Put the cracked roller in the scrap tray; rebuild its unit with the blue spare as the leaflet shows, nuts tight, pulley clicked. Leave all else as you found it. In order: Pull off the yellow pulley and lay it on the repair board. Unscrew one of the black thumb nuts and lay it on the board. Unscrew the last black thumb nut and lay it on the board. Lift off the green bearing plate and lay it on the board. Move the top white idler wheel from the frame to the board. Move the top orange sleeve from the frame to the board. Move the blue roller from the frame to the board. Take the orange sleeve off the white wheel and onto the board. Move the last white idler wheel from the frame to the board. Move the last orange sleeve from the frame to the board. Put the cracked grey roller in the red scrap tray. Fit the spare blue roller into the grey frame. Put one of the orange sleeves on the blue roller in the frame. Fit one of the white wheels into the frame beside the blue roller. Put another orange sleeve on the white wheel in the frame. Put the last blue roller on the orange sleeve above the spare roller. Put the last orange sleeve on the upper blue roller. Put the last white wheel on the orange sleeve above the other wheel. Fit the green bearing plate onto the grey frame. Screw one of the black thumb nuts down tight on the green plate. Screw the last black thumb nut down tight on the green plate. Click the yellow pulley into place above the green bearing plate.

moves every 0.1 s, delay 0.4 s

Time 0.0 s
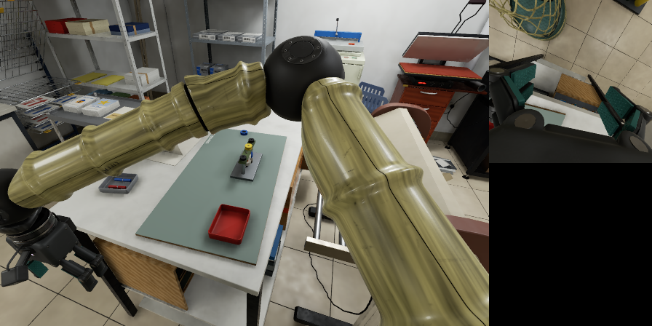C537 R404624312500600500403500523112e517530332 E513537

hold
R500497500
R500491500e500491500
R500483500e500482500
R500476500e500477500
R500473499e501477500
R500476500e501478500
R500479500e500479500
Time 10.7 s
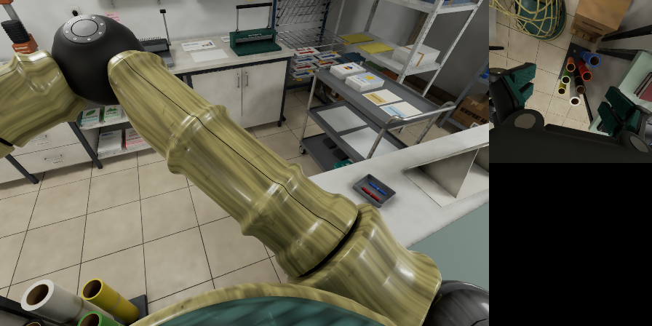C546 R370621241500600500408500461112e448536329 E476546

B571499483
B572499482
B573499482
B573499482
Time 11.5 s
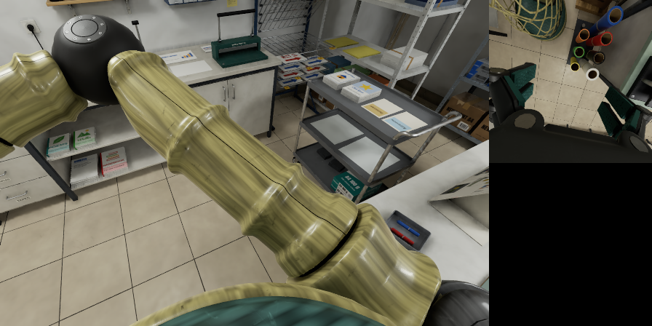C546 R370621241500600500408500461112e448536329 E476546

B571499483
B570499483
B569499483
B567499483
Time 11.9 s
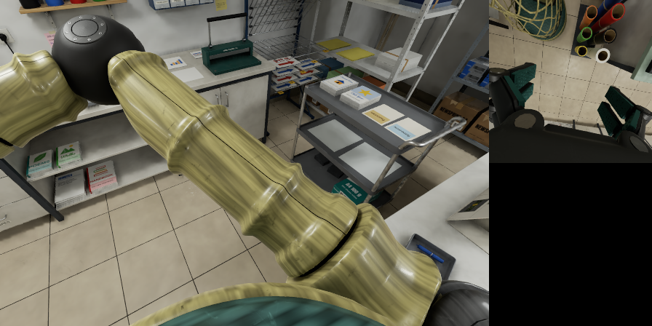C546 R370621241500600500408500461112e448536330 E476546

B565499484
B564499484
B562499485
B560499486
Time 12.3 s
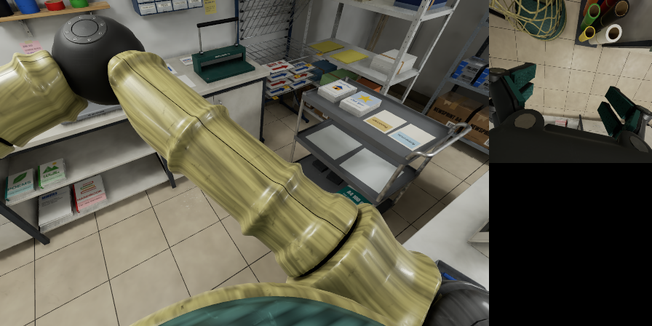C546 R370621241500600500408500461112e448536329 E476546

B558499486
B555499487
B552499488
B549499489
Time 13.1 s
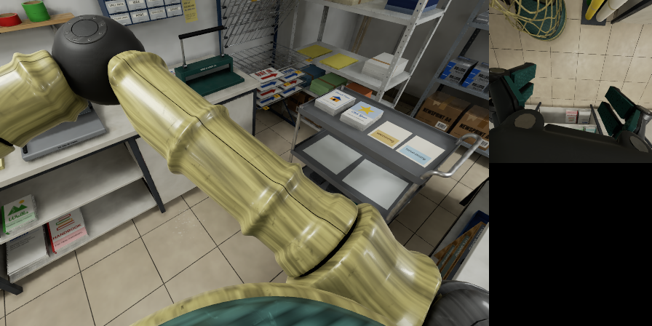C546 R370621241500600500408500461112e448536329 E476546

B533499493
B529500495
B526500496
B523500494
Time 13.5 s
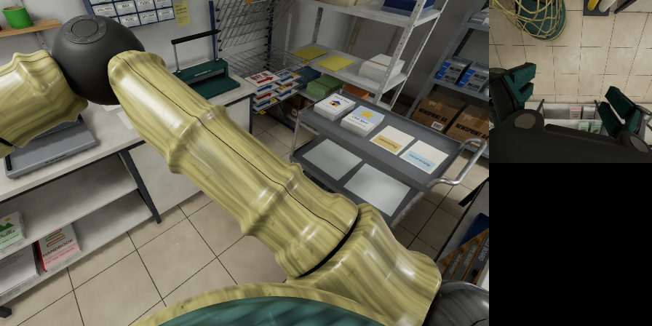C546 R370621241500600500408500461112e448536329 E476546

B519500495
B514500496
B510500496
B507500497
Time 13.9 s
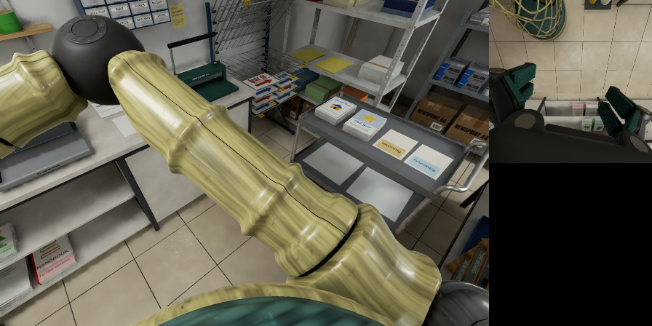C546 R370621241500600500408500461112e448536329 E476546

hold
B502500497
B504500492
B507500487
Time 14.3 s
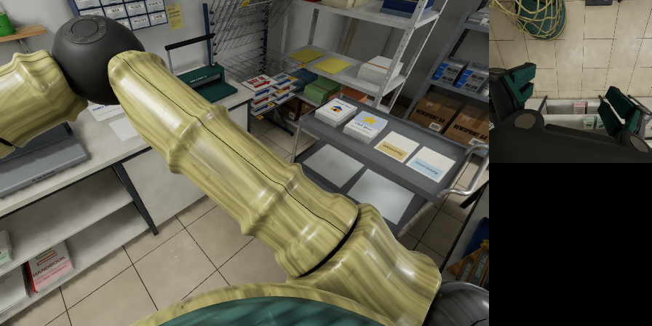C546 R370621241500600500408500461112e448536329 E476546

B511499483
B514499478
R500500502 B517499475
B520499470
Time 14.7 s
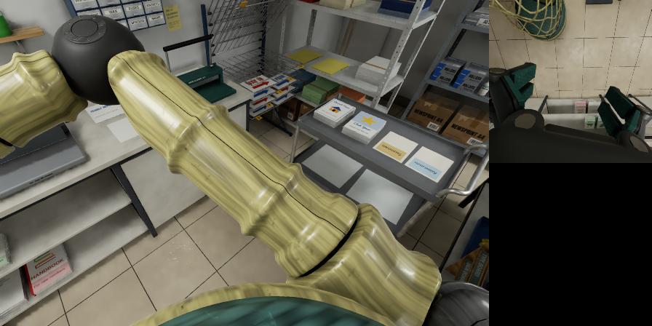C546 R370621241500600500408500461112e448536330 E476546

B524499465
B527499461
B530499457
B533498452
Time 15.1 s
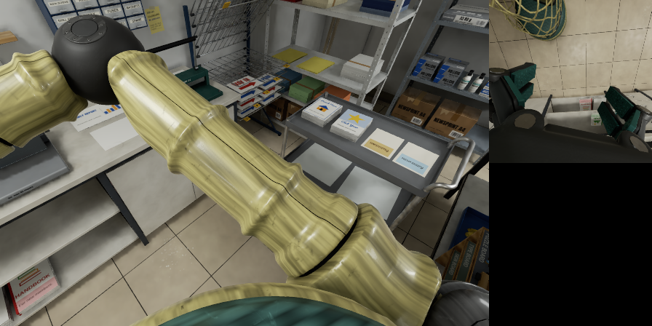C546 R370621242500600500408500461112e448536330 E476546

B535498447
B537498444
R501500501 B540498440
B543497436
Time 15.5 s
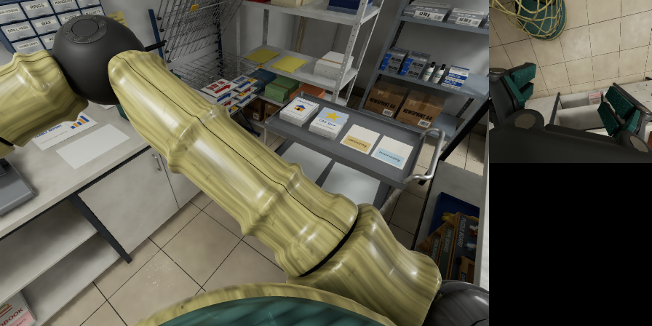C546 R370621242500600500408500461112e448536330 E476546

B545497432
B546497430
B548496427
R501499500 B550496424
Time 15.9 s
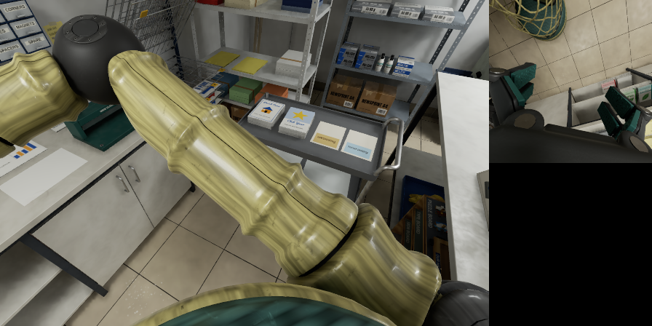C546 R370621242500600500408500461112e448536330 E476546

B551496424
B553496421
B554496419
B554495418
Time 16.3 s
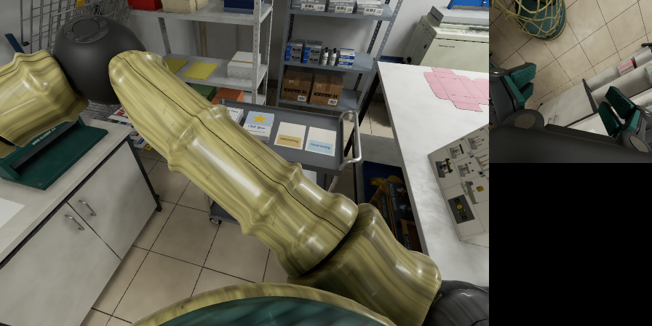C546 R370621242500600500408500461112e448537330 E476546

B555495416
B556495417
B556495417
B555495418
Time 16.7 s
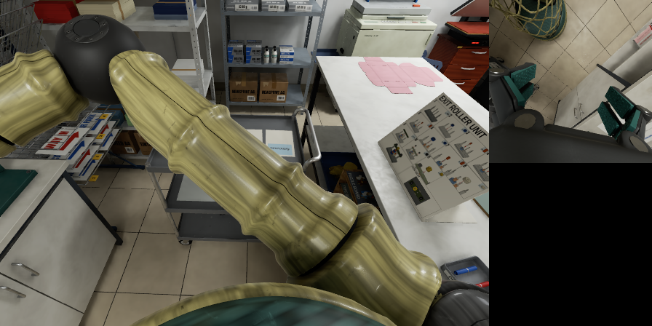C546 R370621242500600500408500461112e449536330 E476546

B555495418
B555495419
B555495420
B554495422
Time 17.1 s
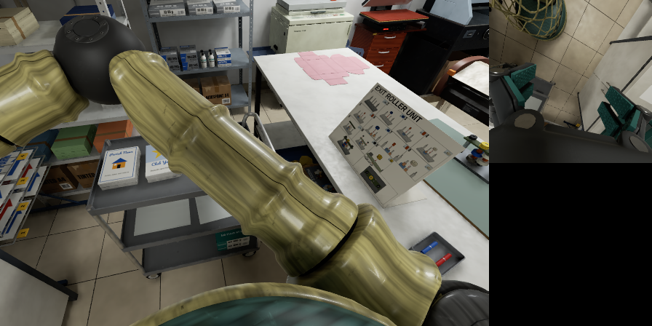C546 R370621242500600500408500461112e449536330 E476546

B553496424
B551496426
B550496426
B549496429
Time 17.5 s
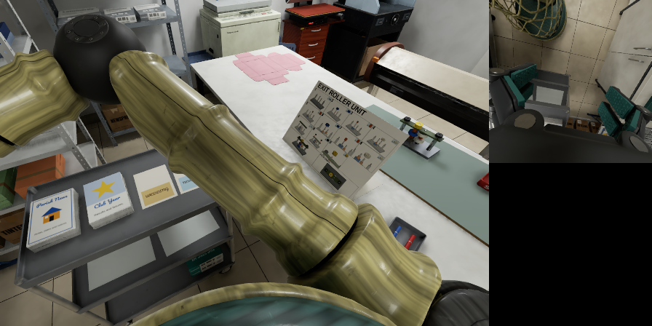C546 R370621242500600500408500461112e448536330 E476546

B547497432
B545497436
B543497438
B541497441
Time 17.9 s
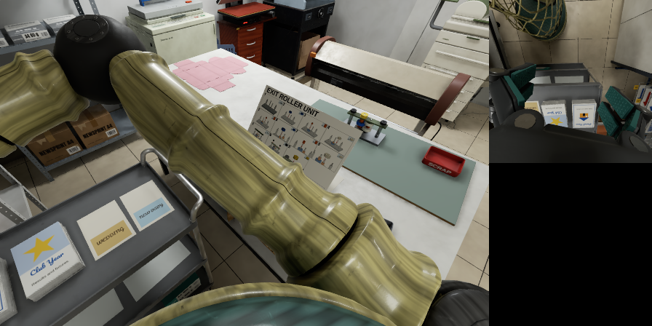C546 R370621242500600500408500461112e448536330 E476546

B539498445
B536498450
R500500498 B534498452
B531499456
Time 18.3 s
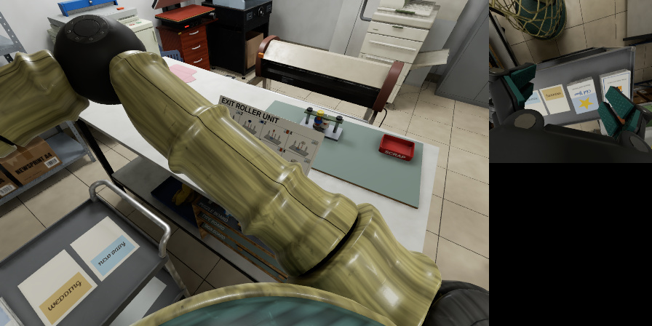C546 R370621242500600500408500461112e448537330 E476546

B528499462
B525499465
B522499469
B519499474
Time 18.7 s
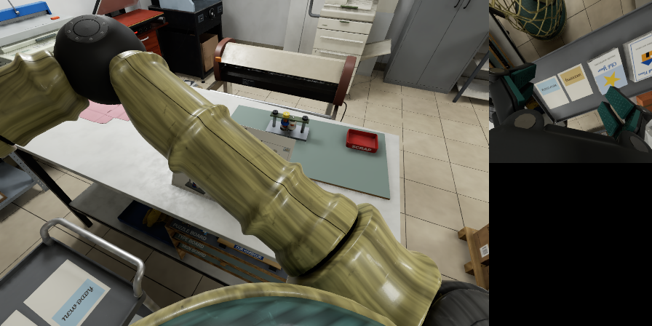C546 R370621242500600500408500461112e448537330 E476546

B516500478
B513500482
R500500498 B510500485
B506500490
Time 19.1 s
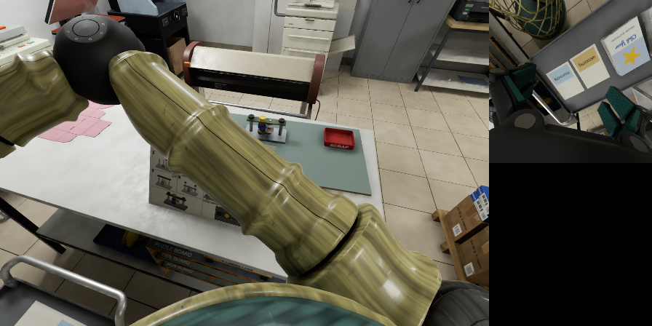C546 R370621242500600500408500461112e448537329 E476546

B502500494
hold
hold
hold
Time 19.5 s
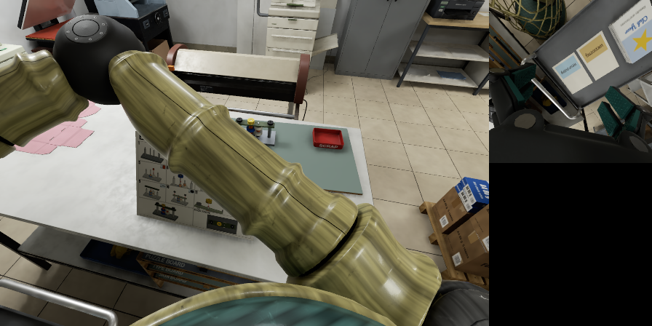C546 R370621241500600500408500461112e448537329 E476546

hold
hold
hold
R506497510500503500500
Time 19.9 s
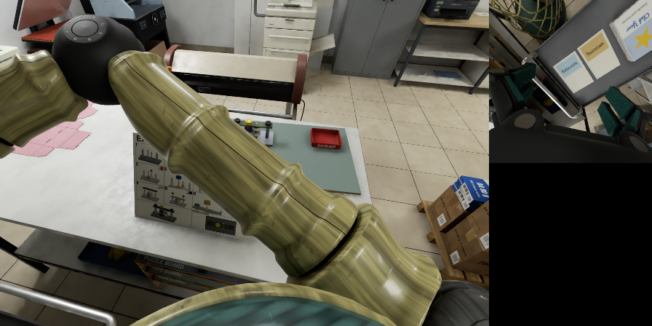C546 R370621241500600500408500461112e448537330 E476546

R513494522500506500500
R520491535500509500500
R524490542500511500500
R526489544500512499500
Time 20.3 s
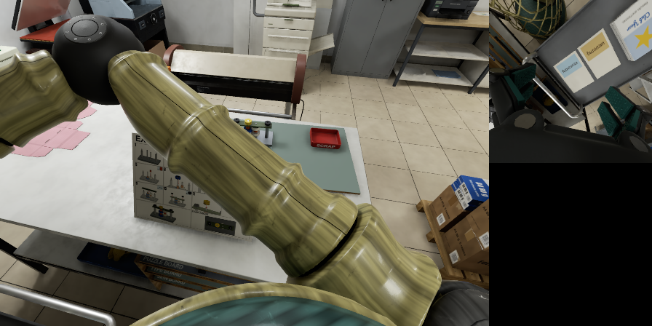C546 R370621241500600500408500461112e448536329 E476546

R526489545500512499500
R526488545500512499500
R526488546500513499500
R526488546500513499500
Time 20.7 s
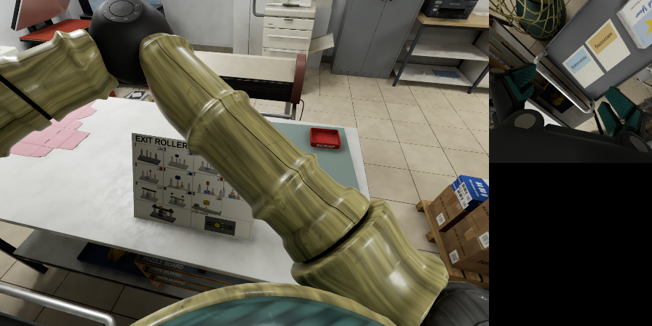C546 R378617255499600500404499473112e459533340 E476546

R526488545500512500500
R526488545501512500500
R526489546501512499500
R526489545500512499500
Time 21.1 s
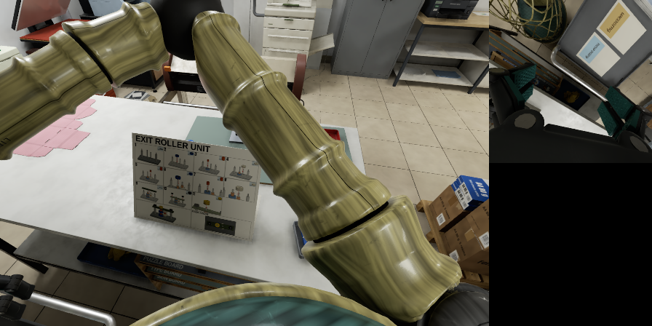C546 R390612275500600500400500491112e478528353 E476546

R525488545500513499500
R526489546500513499500
R526490545500512499500
R526492545501512499500
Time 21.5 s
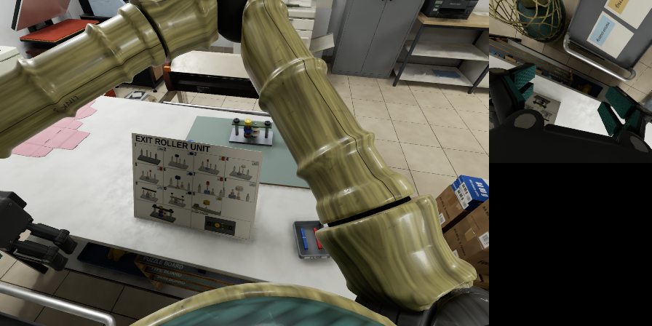C546 R401607295499600500401499510112e498525362 E476546

R526493546501513500500
R526495546500513500500
R526496546500512499500
R525497547501512499500
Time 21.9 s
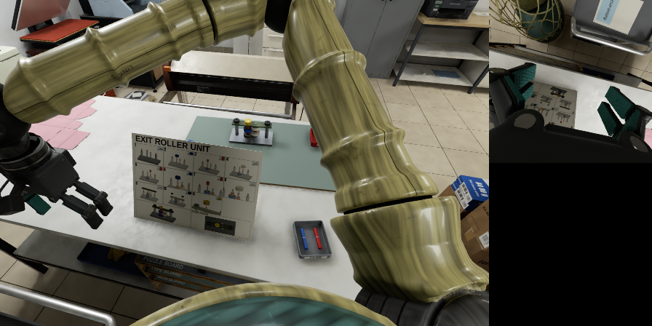C546 R413602315500600499404500529112e519524368 E476546

R525498546501513499500
R526499546501513500500
R526500546501513500500
R526500546500513500500
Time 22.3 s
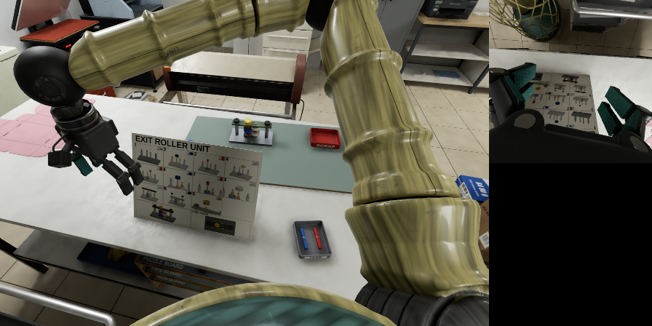C546 R425600335499600499412500547112e539524371 E476546

R526500546500512499500e531510501
R526499546501512499500
R525500546501513500500
R525500546501513500500
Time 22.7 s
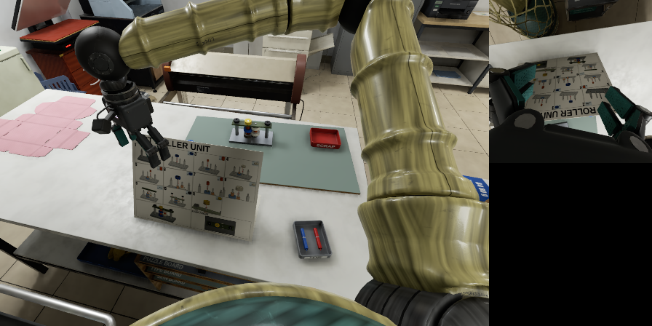C546 R437600356499600500423500563112e555526372 E476546

R526500546500512499500
R526500546500512499500
R525501546501513500500
R525504546501513500500
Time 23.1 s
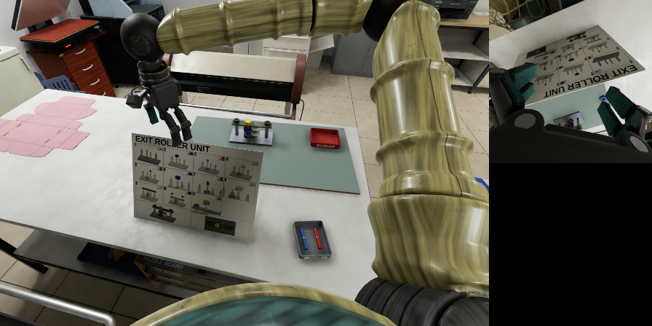C546 R449600376499600500436500577112e569530371 E476546

R525509545501512500500
R524514544501512500500e510514502
R524518544501512499500
R524522543501512499500
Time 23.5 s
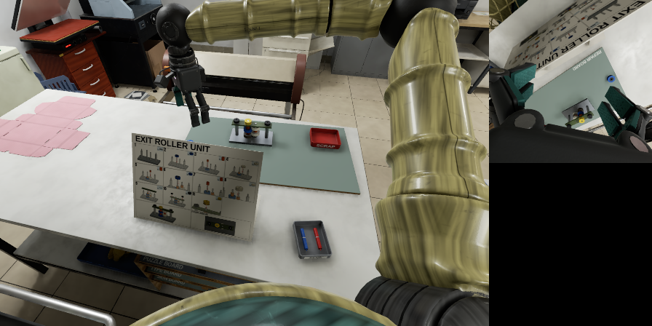C546 R461600397500600499452501588112e578532370 E476546

R523524541501511500500
R522525540501511500500
R522526540501511500500
R521527540501511500500
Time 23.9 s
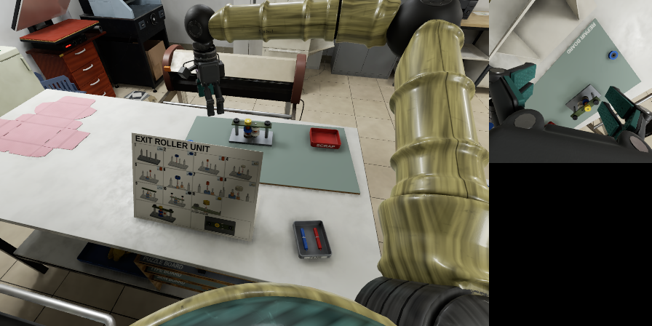C546 R472606416500600499469501595112e583538370 E476546

R521528540501511500500
R521528539501510500500
R521528538501510500500
R520527538501510500500
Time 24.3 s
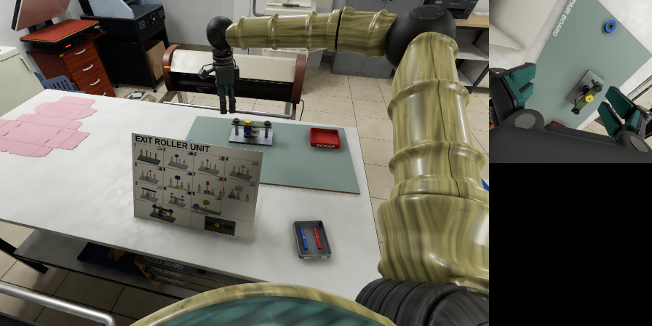C546 R483617434500600499486501599112e584544372 E476546

R519526536501510500500
R514521529501508500500
R510515520501506500500
R504506509
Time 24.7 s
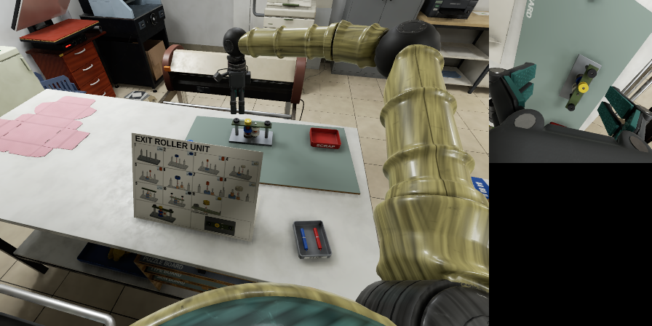C546 R493629452500600499503501600112e583551374 E476546

hold
R498498499
hold
hold
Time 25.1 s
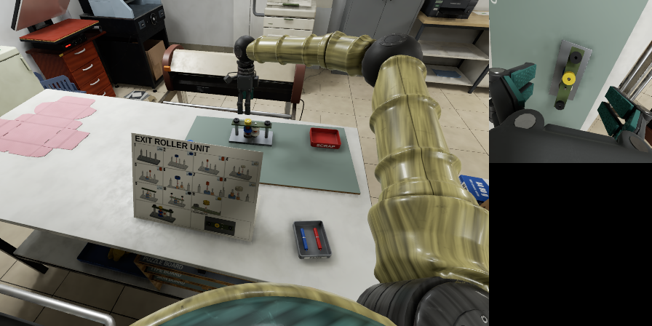C546 R501639465500600499515501599112e579557376 E476546

hold
R498499499
hold
R498499499
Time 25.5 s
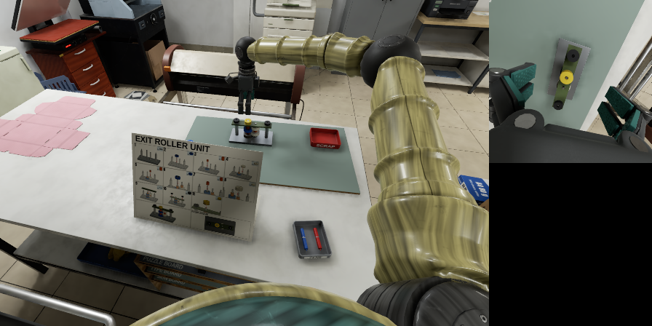C546 R501639466500600499516501599112e579557377 E476546

hold
hold
hold
Re503507500
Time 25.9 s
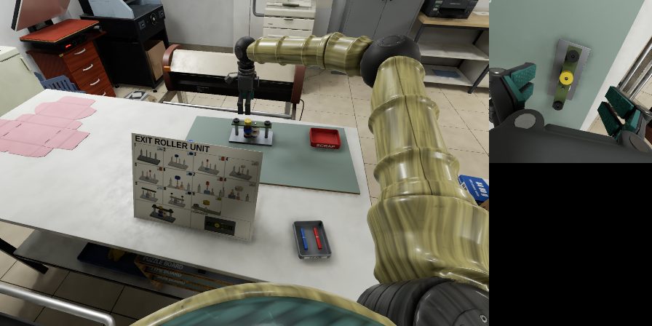C546 R501639465500600500516500599112e578557377 E476546

Re505515501
Re506519501
Re506522501
R499500500e506523500
Re503521501
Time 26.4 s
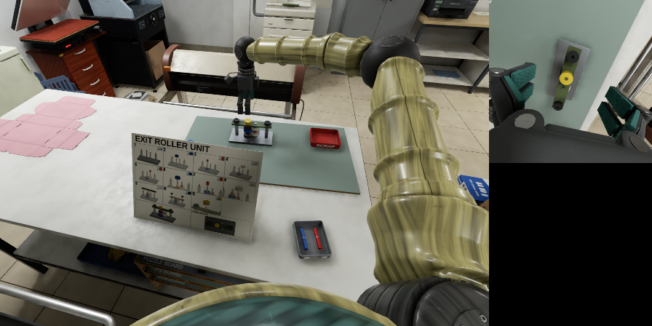C546 R501639465500600500515500599112e579558377 E476546

R499499499e502521501
Re503521500
R500499500501500500500
hold
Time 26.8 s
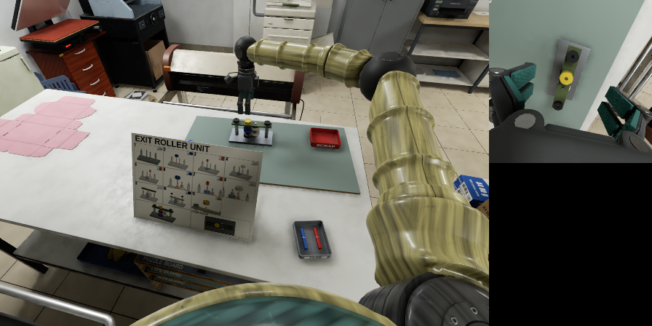C546 R501639465499600499516501599112e581567377 E476546

hold
Re499504501
R499500499
hold
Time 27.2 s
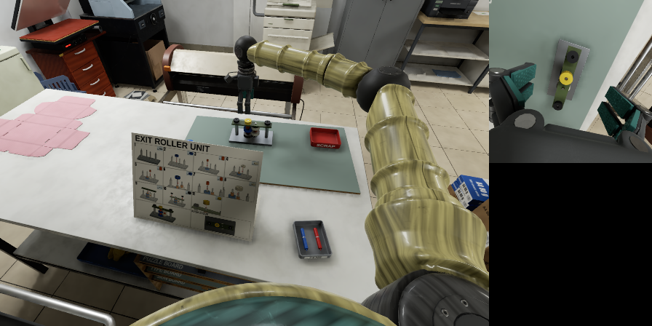C546 R501639465499600500516500599112e582575377 E476546

R502504496500500500460
R506513491500500499460
R507523490500500499460
R504531495500500500460
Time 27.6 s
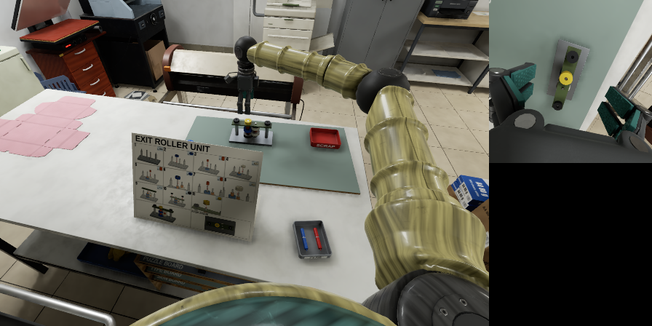C546 R501639465500600500516500599112e583576377 E476546

R501530499500500500471
R500522500
R499510499
hold
